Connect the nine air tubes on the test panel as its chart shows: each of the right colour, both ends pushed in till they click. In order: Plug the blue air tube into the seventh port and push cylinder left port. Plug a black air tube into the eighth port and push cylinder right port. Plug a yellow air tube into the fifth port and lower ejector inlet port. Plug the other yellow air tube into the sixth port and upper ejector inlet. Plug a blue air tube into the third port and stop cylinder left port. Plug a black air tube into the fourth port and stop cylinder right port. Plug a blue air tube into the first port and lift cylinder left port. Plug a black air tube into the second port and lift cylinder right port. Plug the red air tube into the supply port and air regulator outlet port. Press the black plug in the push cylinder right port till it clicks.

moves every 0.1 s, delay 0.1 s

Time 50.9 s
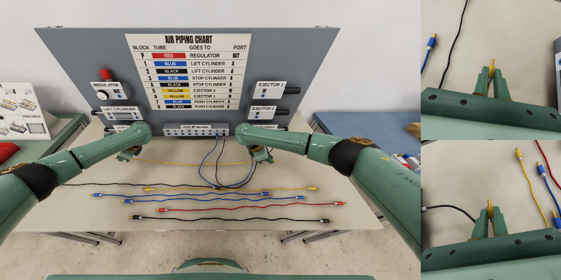C547 R569633339567574497496499400012e584566297 L397633345433575501501500600012e396573285 E500547

R498495468 L503495467e478496485
R497492454 L503493453e472493480
R496492447 L504493447
R496490446499499499500 L504493444
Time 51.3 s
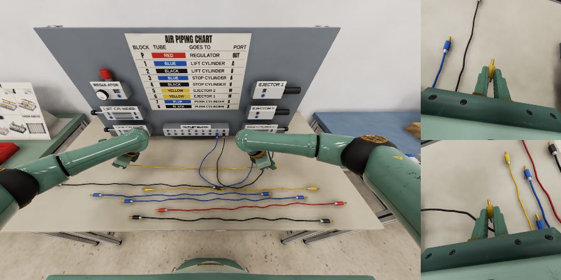C547 R568630325567574498497501400012e592561296 L399630330433575502501499600012e386570277 E500547

R496487448499496499500 L506492444499500500500e477482483
R495480459499490500500 L512488448499506500500e482475492
R493473472499485500500e500471506 L520484456499512500500e490472502
R493468490499482499500e496465508 L532480475498515500500e504471520
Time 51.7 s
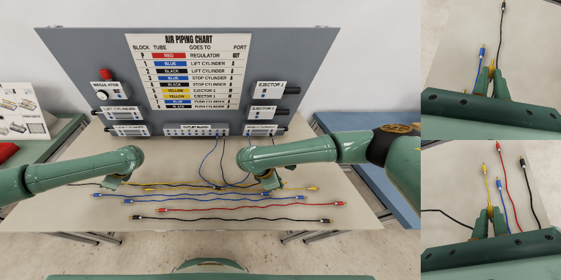C547 R565623306566575506508501400012e595551297 L403626308434575507508498600012e378561272 E500547

R493465506499481499500 L541476497498517500500e521470537
R494466516499481499500e501471502 L545474514499518500500e531468543
R495468521500481500500e504475499 L546474524500519500500e534468540
R494468523500481500500e508480496 L545475528500519500500e533473533
